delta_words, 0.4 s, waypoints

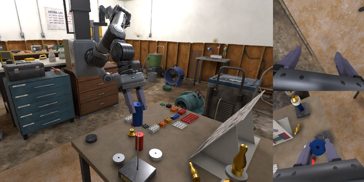R 8 248 508, 28 87 -41, -83 0 -56, 37. L 36 598 1732, 1 100 0, -31 0 -95, 94. Base. Camera 1323, 1 34 94, 100 -1 0

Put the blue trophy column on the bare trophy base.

R right 3 down 8 near 31 ccw 1 close 37 L right 0 B500500500
